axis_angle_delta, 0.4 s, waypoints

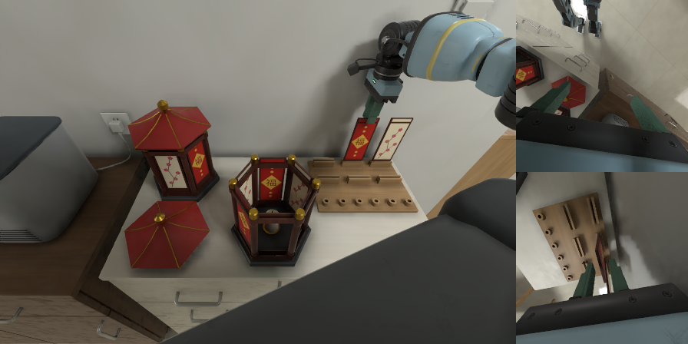R 526 -566 209, 0 0 -100, 92 -39 0, 27. L 270 226 371, 0 0 -100, 0 100 0, 110. Base. Head -23 46. Camera 109 -31 578, 64 -27 -72, -39 -92 0

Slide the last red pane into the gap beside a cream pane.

right position: -0.1 0.0 -0.4; rotation: -0.07 -1.00 -0.02 0.1; gripper: 0.0
left position: 0.0 0.0 0.1; rotation: -0.59 -0.81 -0.03 0.3
base: 0.0 0.0 0.0
head: 0.1 0.0
